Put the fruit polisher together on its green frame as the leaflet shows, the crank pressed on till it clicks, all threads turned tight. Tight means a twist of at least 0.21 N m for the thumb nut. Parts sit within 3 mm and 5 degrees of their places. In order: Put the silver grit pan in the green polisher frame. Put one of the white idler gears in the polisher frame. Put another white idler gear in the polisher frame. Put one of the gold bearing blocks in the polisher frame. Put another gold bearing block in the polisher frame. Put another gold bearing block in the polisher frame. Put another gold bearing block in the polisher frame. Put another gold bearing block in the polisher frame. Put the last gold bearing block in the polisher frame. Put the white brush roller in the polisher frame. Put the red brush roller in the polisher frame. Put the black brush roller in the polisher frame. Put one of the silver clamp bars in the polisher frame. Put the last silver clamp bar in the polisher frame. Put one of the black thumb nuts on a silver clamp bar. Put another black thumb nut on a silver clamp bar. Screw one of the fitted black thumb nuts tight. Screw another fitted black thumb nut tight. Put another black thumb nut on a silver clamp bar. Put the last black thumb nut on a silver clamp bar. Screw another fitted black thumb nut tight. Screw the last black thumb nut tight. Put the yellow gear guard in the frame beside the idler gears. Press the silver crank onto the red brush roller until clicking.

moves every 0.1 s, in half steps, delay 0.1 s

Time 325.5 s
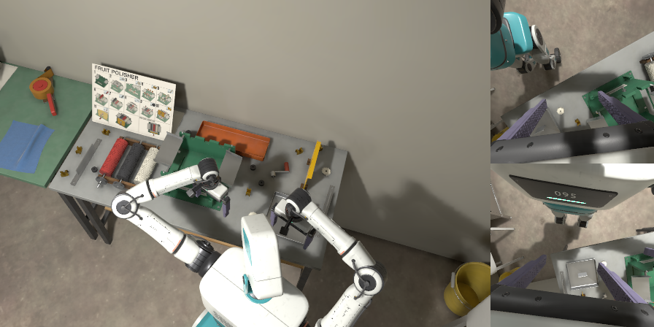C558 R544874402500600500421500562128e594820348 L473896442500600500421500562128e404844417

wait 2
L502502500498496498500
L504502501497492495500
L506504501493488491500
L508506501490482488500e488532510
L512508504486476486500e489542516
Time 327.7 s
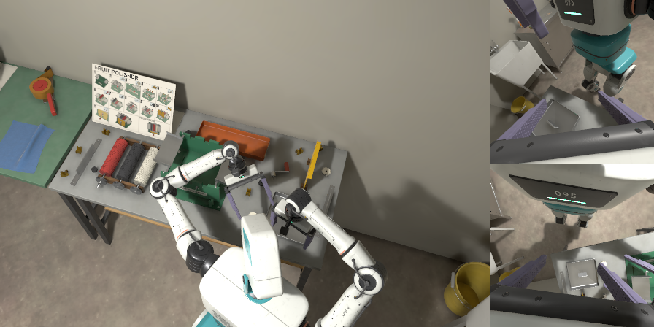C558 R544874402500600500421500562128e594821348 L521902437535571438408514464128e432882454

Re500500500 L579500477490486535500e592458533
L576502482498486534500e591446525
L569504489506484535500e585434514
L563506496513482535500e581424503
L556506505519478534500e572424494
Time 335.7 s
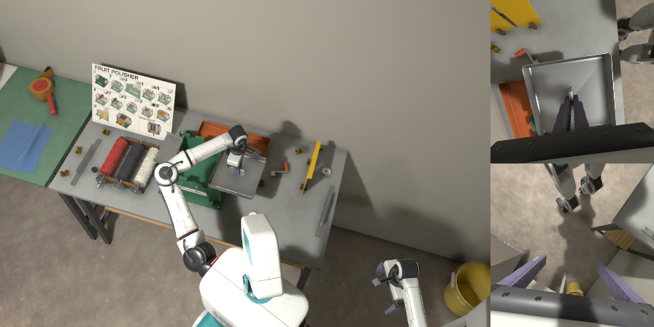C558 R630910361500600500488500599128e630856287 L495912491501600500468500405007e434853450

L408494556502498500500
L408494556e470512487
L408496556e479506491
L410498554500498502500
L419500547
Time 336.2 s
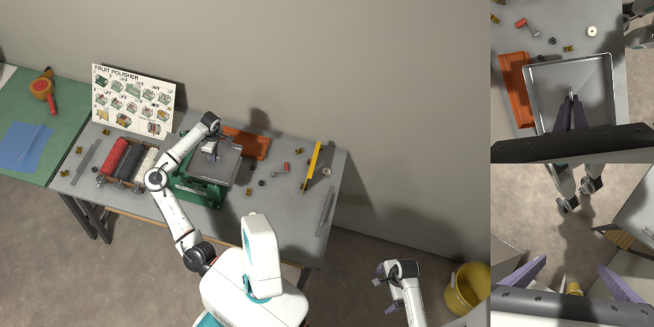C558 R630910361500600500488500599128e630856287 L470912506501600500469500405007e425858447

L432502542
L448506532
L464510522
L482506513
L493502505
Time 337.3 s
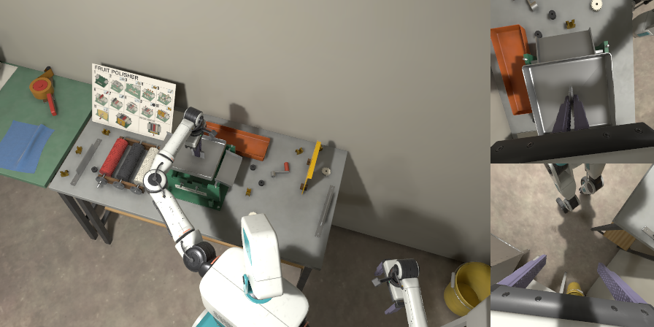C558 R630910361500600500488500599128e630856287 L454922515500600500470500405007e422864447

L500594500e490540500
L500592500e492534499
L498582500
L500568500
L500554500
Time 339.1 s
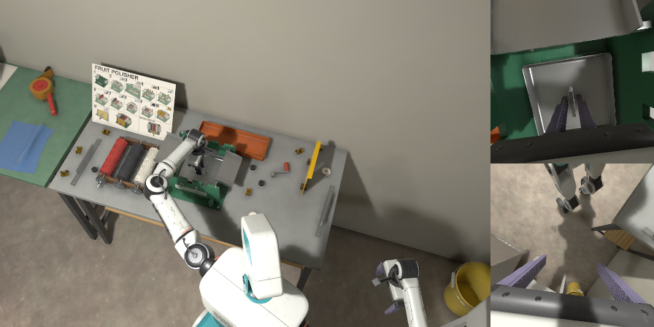C558 R630910361500600500488500599128e630856287 L454953515500600500470500405022e421873448

L500428500
L500410500
L500404500
L500404500
L500412500
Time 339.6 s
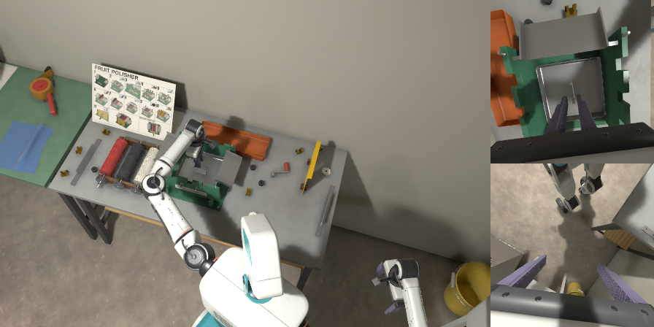C558 R630910361500600500489500599128e630856287 L454931515501600500470501405022e421868447

L500426500e513472504
L500448500e512474502
L500476500
hold
hold
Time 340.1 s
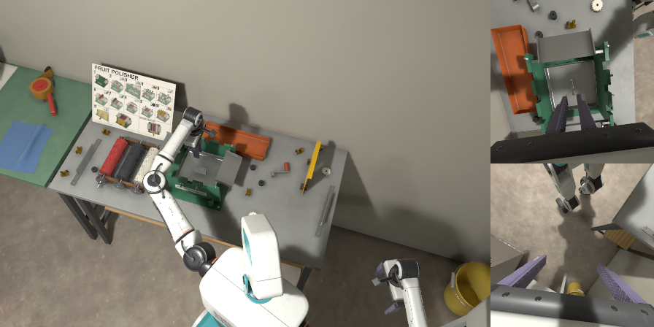C558 R630910361500600500489500599128e630856287 L454917515500600500470500405022e423864448

hold
B500500502
B501500509
B501500520
L498502500 B502500531
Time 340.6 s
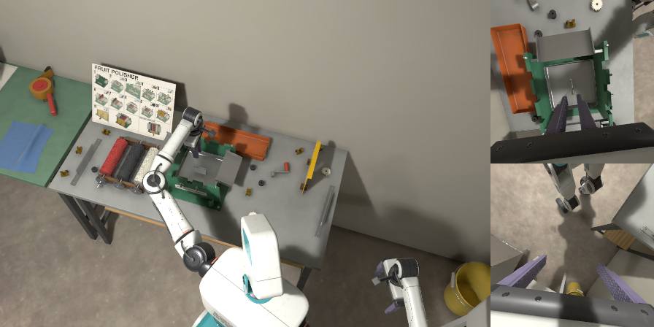C558 R629910363500600500487500599128e632856291 L451917514500600500472500404022e420864446

B502500541
R500500502 L498500500 B503500549
B503500557
L498500500 B504500564
B504500570
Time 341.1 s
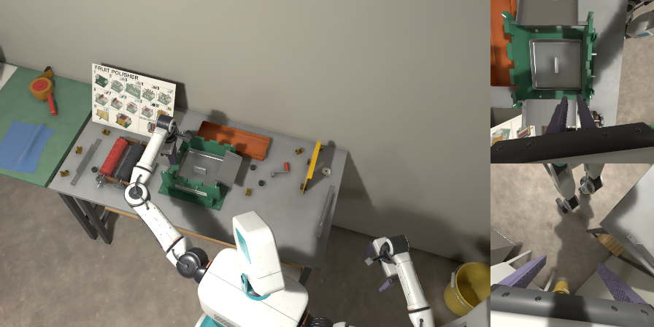C558 R624910384500600500471500596128e638856311 L425917504500600500487500401022e405864433

L498500500 B504501574
B504501577
B504500579
R500500502500498500500 B505500579
B505500577
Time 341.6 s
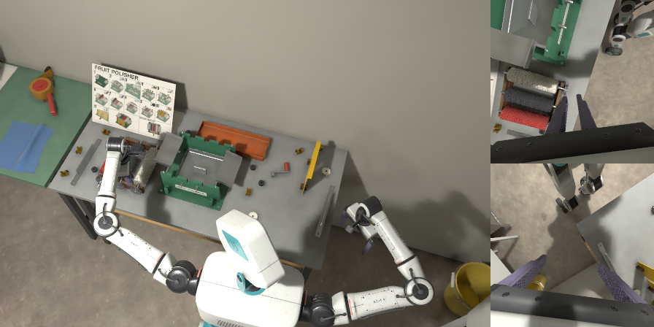C558 R605910421500600500443500582128e640856361 L377917473500600500519500402022e380864396

B504500574
B504500571
R500498498 B504501565
B503501558
R500500500 B503500550
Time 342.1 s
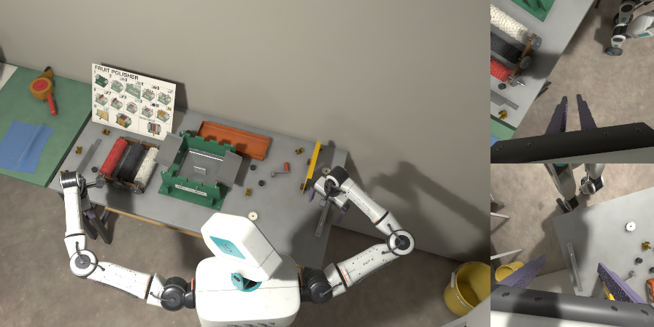C558 R580910447500600500423500563128e630856397 L347917436500600500544500410022e370864363

B502500542
R502500498 L502498502 B502500533
R502500498 L502500502 B501500522
L502500502 B501500512
R502500500500502500500 L502500502
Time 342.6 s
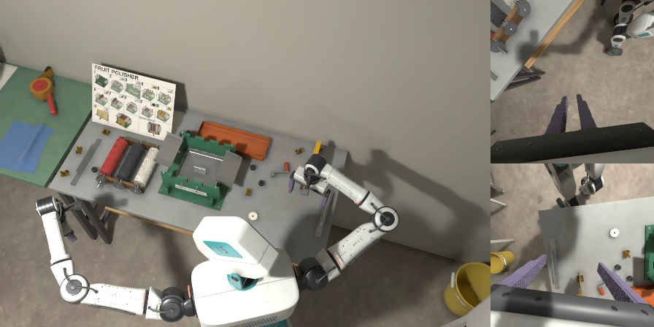C558 R566910456500600500415500553128e624856410 L336917417500600500555500417022e369864350

R502500500 L502500502
hold
hold
hold
R506500511504510503500 L531496507501502496508
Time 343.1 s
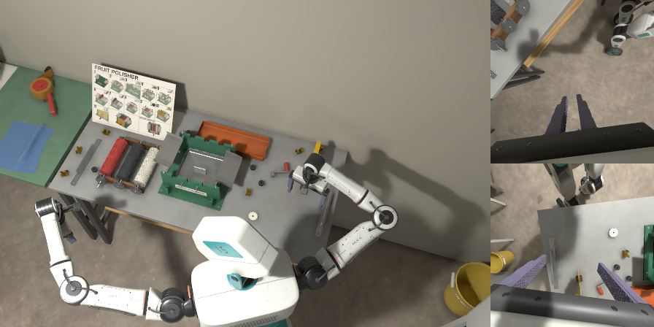C558 R566910457500600500415500553128e624856411 L336917416500600500556500417022e369864350

R514498525507520507481 L564494515499506492516
R521498534508528511500 L588498521500508488500
R522498538510532512463 L601506525500510486513
R520498540510532512500 L606512523501510484500
R520496540508532513472 L606514523503510484508
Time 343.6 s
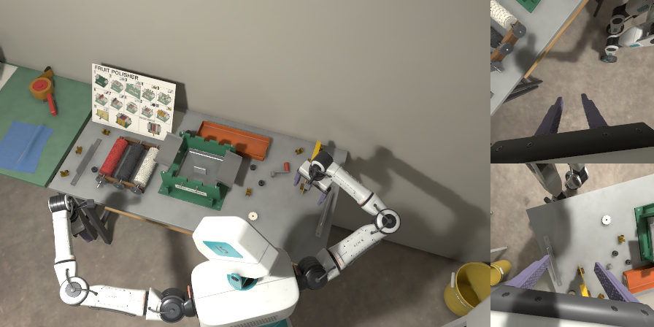C558 R570909463494600506428491569101e626859408 L354917420508600500551496414046e368864349

R522496538508532515500 L606516523503510484500e501498506
R524496538508532515482 L607516526503510484500e502494512
R522498540508532515500 L607516526503508482500e503494519
R522498540508532515500 L605518525503508482500
R522496538505532517500 L605518525503510484500
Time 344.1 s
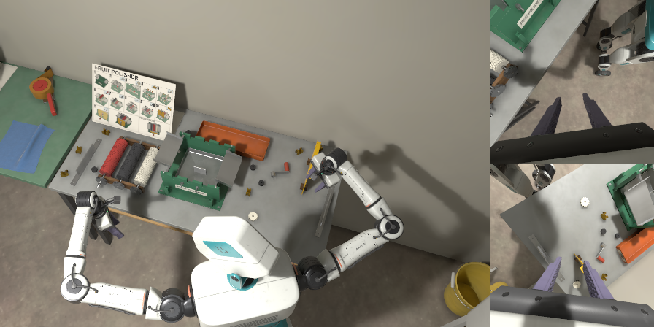C558 R576908475482597518457476587054e630864404 L386922428523597500541491409054e369864353

R522496540505532517500 L607516526503510484500
R522496540505530517500 L607516526503510482500
R522496538505530519500 L605518525505508483500e509496534
R522496538505530521500 L605518525505508485500e510496536
R522496540503530521500 L606516523505508485500e513498543
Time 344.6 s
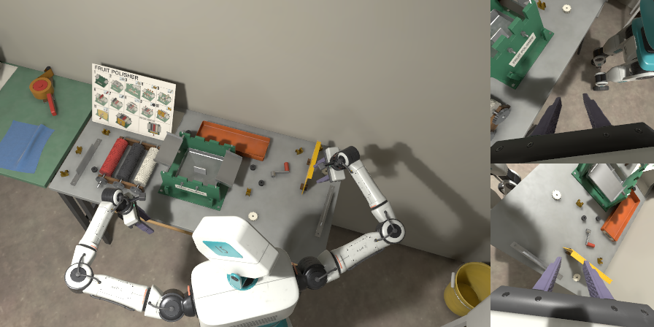C558 R582907486472592528489468594054e632868402 L415927435536593500531488406054e371863363

R522498540501530520500 L605516525505510483500e515500545
R520500538501530520500 L605516525507508483500
R522502538502528523500 L605516525507508485500
R524504538502528525500 L605516525507508485500
R524508538500528524500 L605516527507508485500e526508553
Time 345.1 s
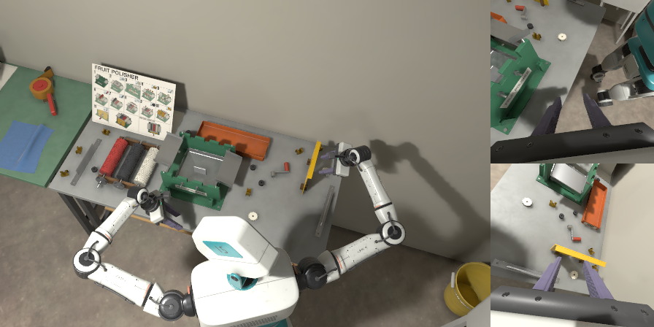C558 R588907497463585538522468592054e632870401 L443931441549587500521488403054e376864377

R520510540498526524500 L605516527507508483500e530506554
R520516540498526524500 L605516525507508483500e533514556
R522522538498526524500 L603516525507506485500
R524530538498526526500 L603516527507506485500
R524538538498524526500 L605516527507508485500
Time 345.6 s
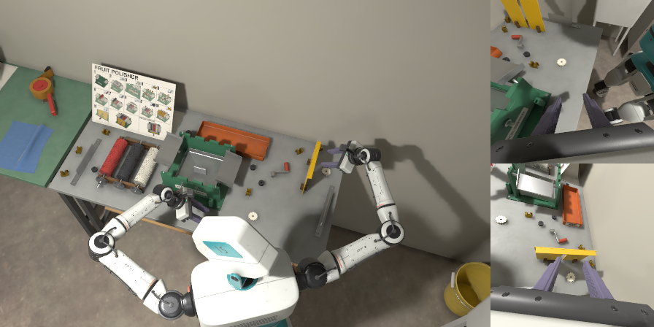C558 R594911508455576546551479584054e632872402 L472936448561580500512491401054e386868393

R522554538498524526500 L605518527509506485500
R520568536498522526500 L603518527509506483500
R517582529496518522500e491510517 L601518527509506483500e553532547
R515588523497514518500e490514525 L597518526509506485500
R510584516500510512500e491518521 L586520522508504489500
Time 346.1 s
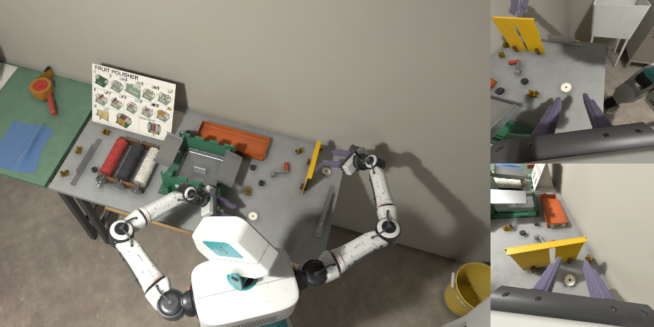C558 R599927516448567553568495573054e630874406 L498940454570571500505495400054e397875404

R507576507499506506500 L572520520506502489500
R504558503 L554520515506502491500
R500542502 L537520510505502495500
R498522502 L519512507
R500508500 L506504503500500498500
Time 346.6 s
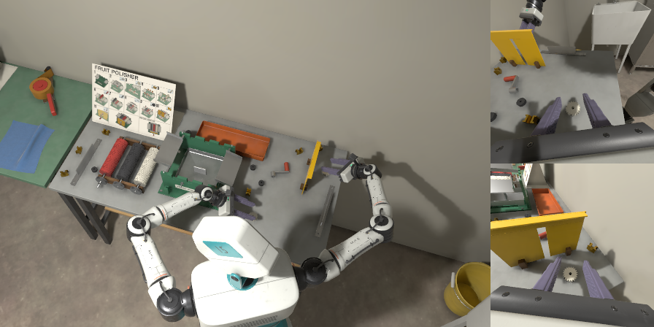C558 R601946519447565555572500570054e628879411 L516946459576565500501500400054e409884412

hold
hold
L500518500
L500536502502498500500
L500542502
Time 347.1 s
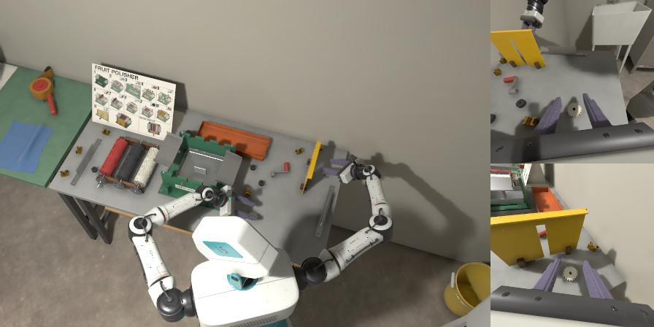C558 R601946519447565555572500569054e628879411 L517949459577564501501500400054e409887411

L500538500
L500530500
L500522500500500500460
L500512500500500500460
L500506500500500500460
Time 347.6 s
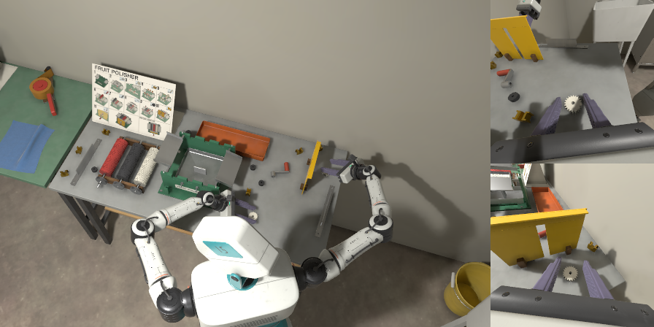C558 R601946519447565555572500569054e628879411 L517957459577564501501500400054e410892411

hold
L500500500500500500460
L500500500500500500490
L500500500500500500490
L500500500500500500490
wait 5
L496468501502502502500
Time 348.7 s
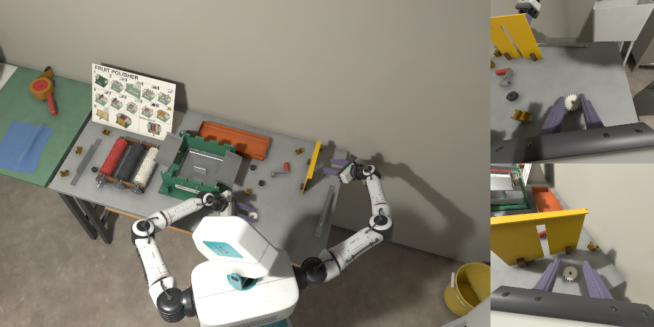C558 R601946519447565555572500569054e628879411 L517957459577564501501500400038e410892411

L491438503508504503500
L481428503517508507500
L471436505525512508500
L466446507529516511500e478448488
L465458506528516513500e482452489
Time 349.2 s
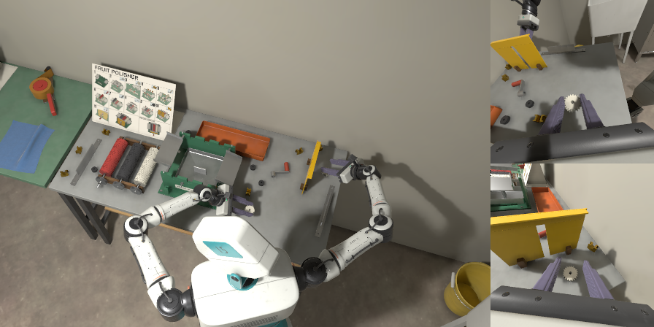C558 R601946519447565555572500570054e628879411 L512942460573568506494515401038e406882410

L464466508528516513500e480462487
L464472508528518513500
L464474508528518513500
L465478506528518515500
L464478508528518515500
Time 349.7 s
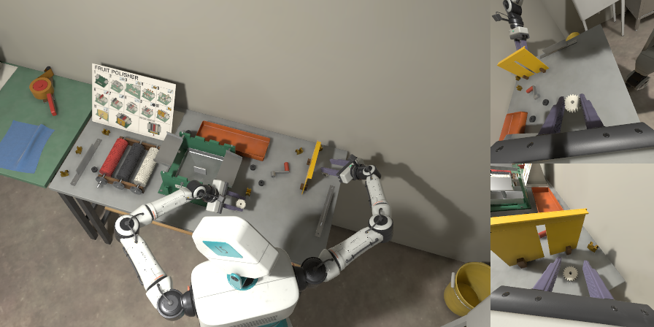C558 R601946519447565555572500569054e628879411 L501933462565574515473542413038e399870405

L466480509528518515500
L464482508528518515500
L464484508526518516500
L464484508525518518500
L464486508525518518500
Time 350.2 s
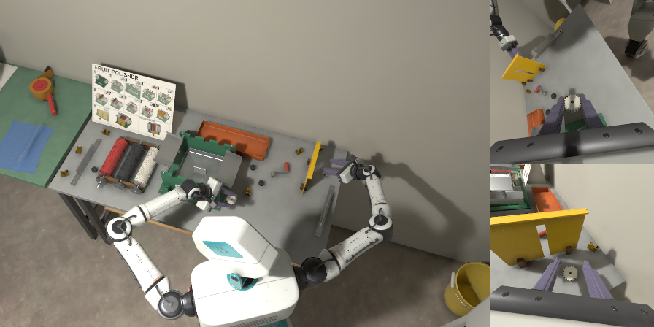C558 R601946519447565555572500569054e628879411 L491928465557578525452556433038e395865401

L464486508525518518500
L464486508523520518500e487478482
L464486508523520518500
L464488508523518520500
L464490508523518520500
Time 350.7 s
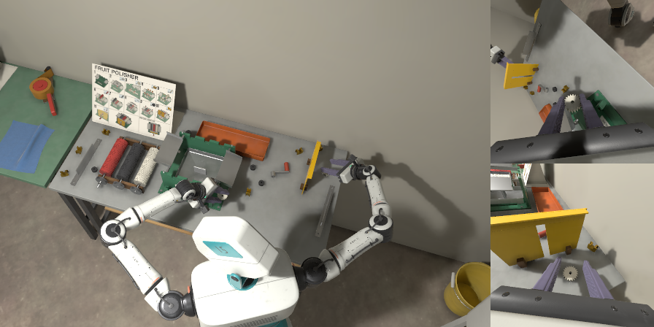C558 R601946519447565555572500570054e628879411 L481924467548581534432559457038e392860396

L464488508523520520500
L464490508523520522500
L464492508523520522500
L464492508521520522500
L465494506521518522500
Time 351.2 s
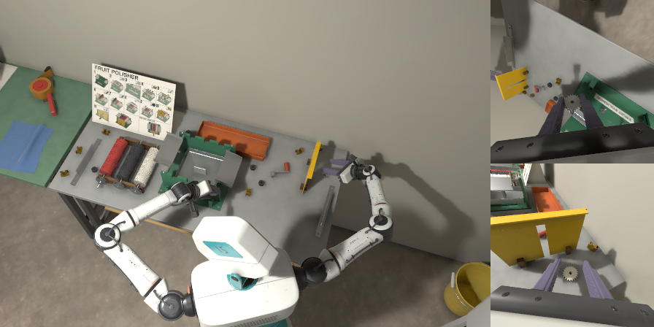C558 R601946519447565555572500569054e628879411 L471921469539581543415550484038e388858392

L464498508520518524500
L464498508518518523500
L464500508518520523500
L464504508518520523500
L462510508518518525500
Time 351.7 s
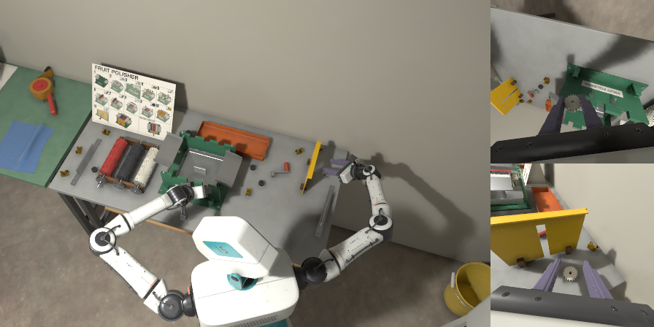C558 R601946519447565555572500569054e628879411 L462921471531580551406532506038e386857388

L464514508518518525500e490496486
L466522507518518525500e492498489
L466532507516518525500
L471546505513514520500
L477556504510510516500
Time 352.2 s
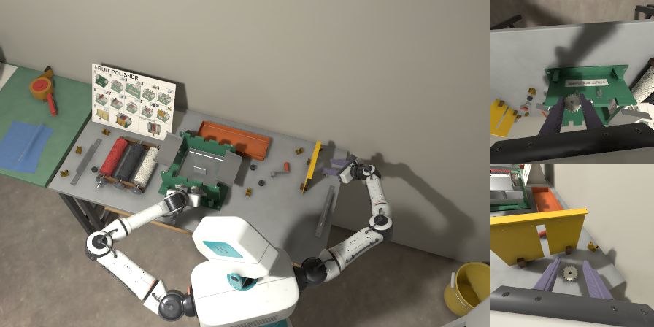C558 R601946519447565555572500569054e628879411 L453928473522577559404507526038e383858385

L485554504506506511500
L494544501
L498524500
L500508500500500500500
hold
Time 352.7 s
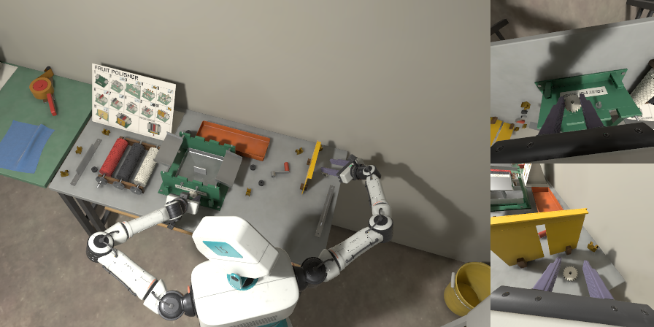C558 R601946519447565555572500569054e628879411 L450939474519576562405500530038e382864386

hold
L502500502
L503498507
L505498509498502500500
L504498511
L504500511
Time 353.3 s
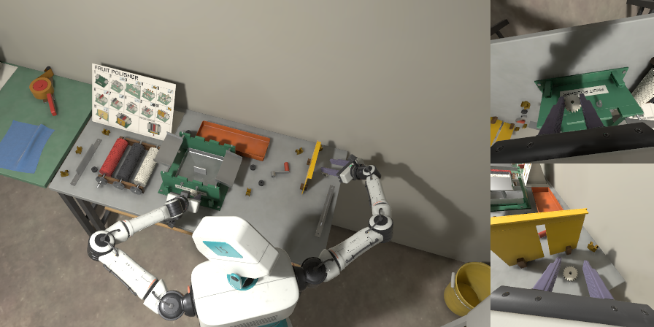C558 R601946519447565555572500569054e628879411 L451938475520577561405500531038e383863387

L504500511
L504500511
L504500511
L502500511
L502500511
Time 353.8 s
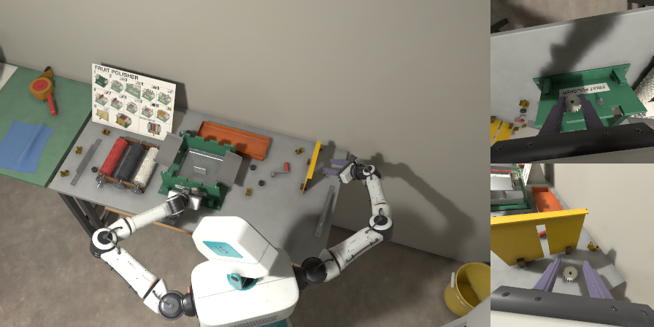C558 R601946519447565555572500569054e628879411 L452938478520577561405500531038e385863390

L504500511
L504500511
L503500507
hold
L501498504
hold
L500500500500500500500
hold
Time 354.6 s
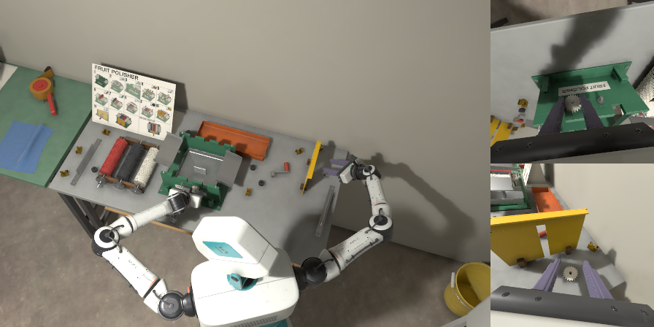C558 R601946519447565555572500569054e628879411 L452938480520577560405500530038e386863391

hold
hold
hold
L500500500500500500512
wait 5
R502504500500506500500 L499490494
R502510500500514500500 L493466479502500500500
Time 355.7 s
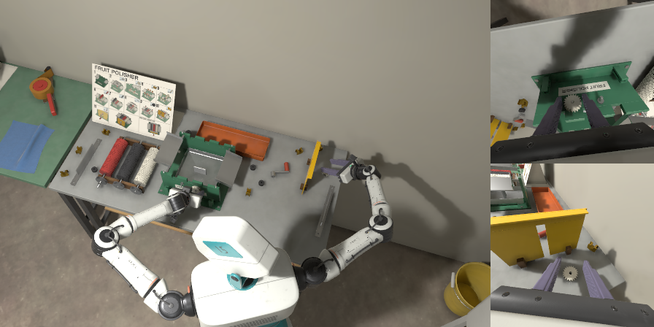C558 R601946519447565555572500569054e628879411 L452938480520577560405500530050e386863391

R502518498502520502500 L482448461498498500500
R502532498502520500500 L468446450488492496500
R502542500500514500500 L457454444481484495500
R500540502500506500500 L447466439475480494500
R500530500500502500460 L444474436473478493500
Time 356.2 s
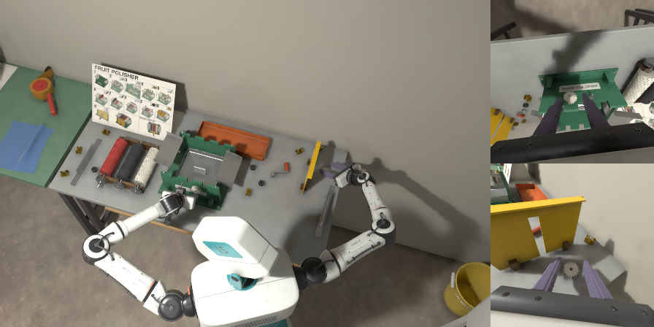C558 R601953519455564562581500558054e630880408 L446927469518581556403504524050e380858381

R500514500500500500460 L442478434471476493500
R500504500500500500460 L442478434470476495500e485486457
R500502500 L444478434472476497500
R500502500500500500460 L442480434472474497500
R500502500500500500490 L442482434472474499500
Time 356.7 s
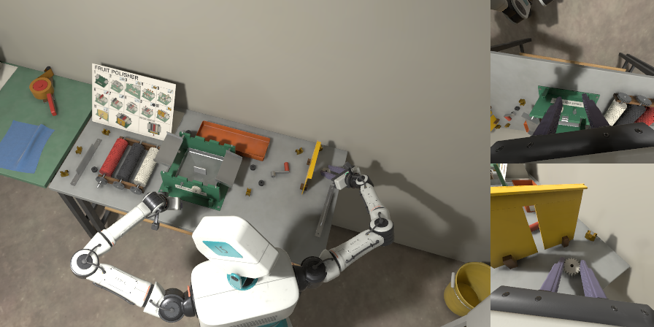C558 R601957519456564563582500557038e629881409 L429919450512592536401513498050e374855365

R500502500500500500490 L442480434474474500500
R500502500500500500490 L442480434473472502500
L442480434473472502500e495494469
L444480436475474504500
L447480441477476504500
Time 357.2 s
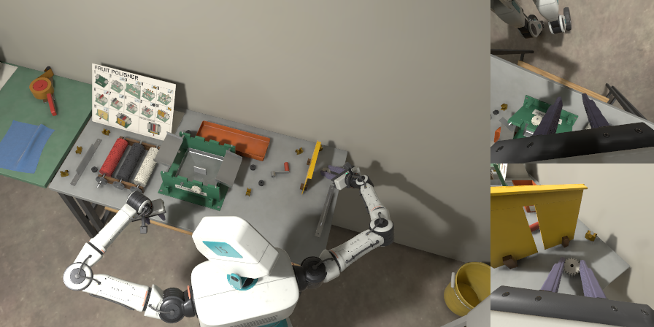C558 R601957519456564563582500557038e629881409 L414914432505599516405510471050e372855356

L452484447479478505500
L461486455481480505500
L469488465485484504500
L480492476491490503500
hold
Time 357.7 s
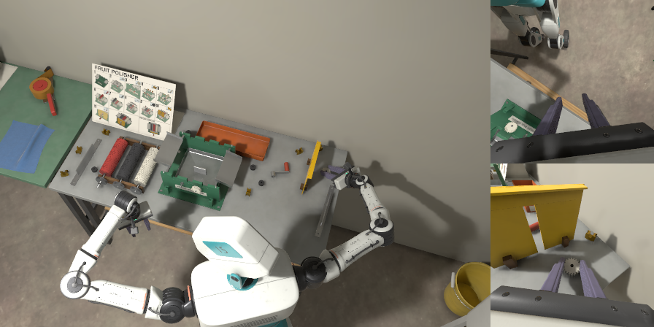C558 R601957519456564563582500557038e629881409 L404910420501600502411502455050e371856352

L498500498498500502500
hold
hold
R500474500 L500500502
R500444500
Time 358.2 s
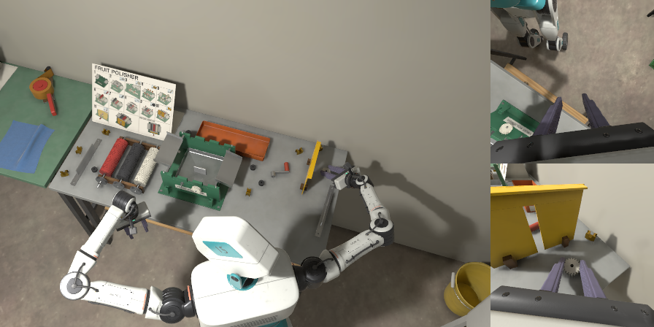C558 R601957519456564563582500557038e629881409 L403910419500600500412500453050e371856352

R500418500
R500408500
R500406500
R500406500
R500408500
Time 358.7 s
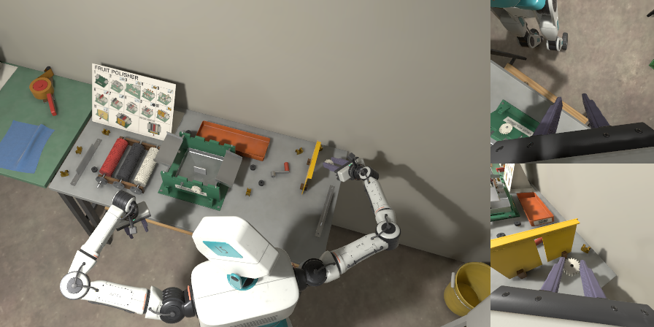C558 R601934519456564563582500557038e632876402 L402909419500600500412500453050e371856352

R500412502
R500424502
R500438500e497484504
R500464500
R500486500
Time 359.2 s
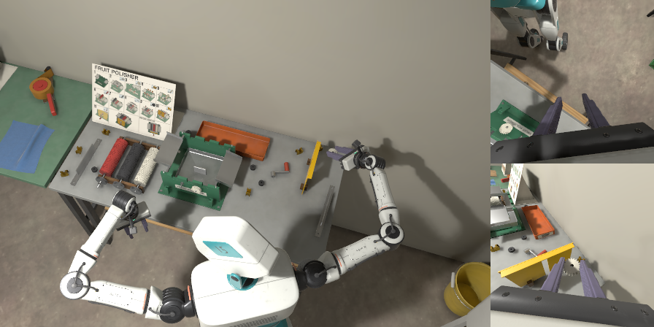C558 R601915519456564563582500557038e633873401 L402910419500600500412500453050e371856352

hold
hold
B500500501
B504500510
B511500526
R495502503 L498502500 B518501542
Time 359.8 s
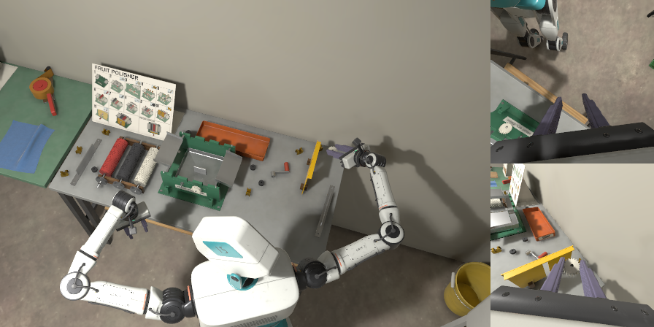C558 R600913520455564563581500558038e632873403 L402909418500600500412500452050e371856351

R493502505 B523501555
R495500503 B526501563
R498500502 B527502564
B525502559
B520501550
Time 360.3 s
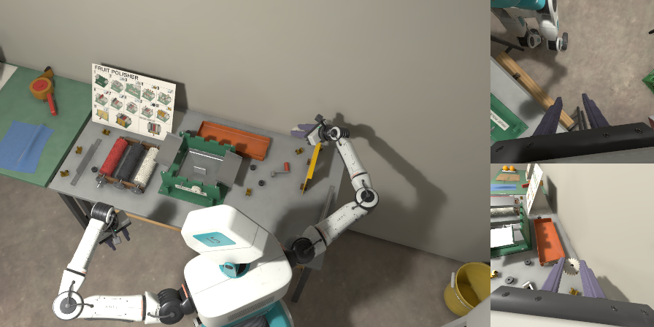C558 R552913550442564550566500575038e608873447 L383909405500600500425500434050e368856331

R502498498 B514500535
R507498497 B507500517
L502498500
R504498499
R502498498
